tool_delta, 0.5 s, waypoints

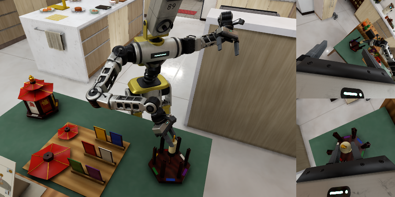R 140 736 587, 50 81 -30, -52 0 -85, 33. L 447 457 984, -2 59 -81, -92 -32 -21, 110. Base. Camera 953, 2 63 77, 100 -3 0

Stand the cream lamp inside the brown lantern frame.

R455501561499499500493 L500500499 B500500500
